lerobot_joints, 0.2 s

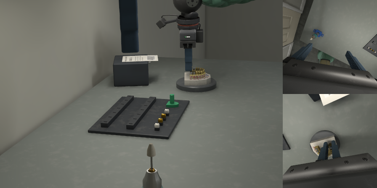R joints -20 92 14 103 88 -85 -159, 610 -719 61, -2 -5 -100, -14 -99 5, 13. L joints 108 33 -90 97 -74 97 -115, 773 71 319, 0 0 -100, 0 -100 0, 110. Torso joints 606. Base. Camera 762 698 437, 0 -95 -31, -100 1 -4
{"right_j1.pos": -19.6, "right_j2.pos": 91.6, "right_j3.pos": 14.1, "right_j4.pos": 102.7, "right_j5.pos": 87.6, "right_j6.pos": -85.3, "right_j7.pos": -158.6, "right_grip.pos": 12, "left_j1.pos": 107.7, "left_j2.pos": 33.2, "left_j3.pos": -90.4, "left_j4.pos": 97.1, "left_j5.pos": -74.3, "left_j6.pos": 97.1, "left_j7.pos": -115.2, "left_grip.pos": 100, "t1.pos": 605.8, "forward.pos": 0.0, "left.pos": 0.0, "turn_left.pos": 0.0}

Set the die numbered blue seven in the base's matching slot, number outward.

{"right_j1.pos": -20.0, "right_j2.pos": 91.7, "right_j3.pos": 13.8, "right_j4.pos": 102.6, "right_j5.pos": 87.5, "right_j6.pos": -84.7, "right_j7.pos": -158.6, "right_grip.pos": 0, "left_j1.pos": 107.7, "left_j2.pos": 33.2, "left_j3.pos": -90.4, "left_j4.pos": 97.1, "left_j5.pos": -74.3, "left_j6.pos": 97.1, "left_j7.pos": -115.2, "left_grip.pos": 100, "t1.pos": 605.8, "forward.pos": 0.0, "left.pos": 0.0, "turn_left.pos": 0.0}
